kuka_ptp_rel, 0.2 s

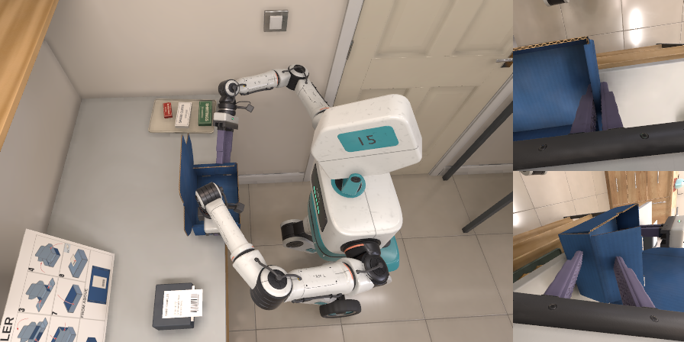R joints 78 77 -65 104 -45 70 -131, 443 -218 929, 14 81 -57, 35 50 79, 55. L joints 113 13 -102 80 -66 88 -117, 478 26 870, 0 0 -100, 2 100 0, 9. Torso joints 188. Base. Camera 395 484 2005, -5 -51 -86, -100 9 1

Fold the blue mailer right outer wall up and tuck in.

R: PTP_REL {A1 5.76, A2 -5.13, A3 -2.66, A4 -2.89, A5 -4.69, A6 5.89, A7 -0.10}
R: GRIP(55.0)
L: PTP_REL {A1 0.06, A2 -0.01, A3 0.03, A4 -0.03, A5 0.04, A6 0.07, A7 -0.01}
L: GRIP(0.5)
